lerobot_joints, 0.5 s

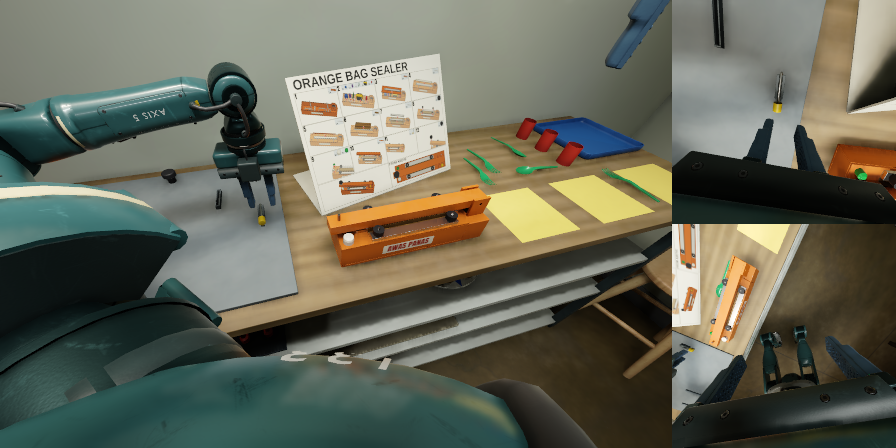R joints 149 14 -118 75 -34 99 -129, 412 -65 384, 0 0 -100, 0 -100 0, 110. L joints 83 89 -78 121 -88 94 77, 339 397 91, 0 0 -100, 70 -71 0, 30. Torso joints 321. Base. Head 34 46. Camera 96 46 430, 57 39 -72, 57 -82 0
{"right_j1.pos": 148.6, "right_j2.pos": 13.9, "right_j3.pos": -118.1, "right_j4.pos": 75.3, "right_j5.pos": -34.2, "right_j6.pos": 98.5, "right_j7.pos": -129.2, "right_grip.pos": 100, "left_j1.pos": 83.0, "left_j2.pos": 89.0, "left_j3.pos": -78.3, "left_j4.pos": 121.2, "left_j5.pos": -87.9, "left_j6.pos": 94.1, "left_j7.pos": 76.6, "left_grip.pos": 27, "t1.pos": 320.9, "forward.pos": 0.0, "left.pos": 0.0, "turn_left.pos": 0.0, "pan.pos": 34.4, "tilt.pos": 45.8}

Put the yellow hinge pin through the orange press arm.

{"right_j1.pos": 148.6, "right_j2.pos": 13.9, "right_j3.pos": -118.2, "right_j4.pos": 75.3, "right_j5.pos": -34.2, "right_j6.pos": 98.5, "right_j7.pos": -129.2, "right_grip.pos": 100, "left_j1.pos": 81.0, "left_j2.pos": 91.7, "left_j3.pos": -79.7, "left_j4.pos": 121.3, "left_j5.pos": -89.3, "left_j6.pos": 90.9, "left_j7.pos": 79.4, "left_grip.pos": 27, "t1.pos": 320.9, "forward.pos": 0.0, "left.pos": 0.0, "turn_left.pos": 0.0, "pan.pos": 34.4, "tilt.pos": 45.8}
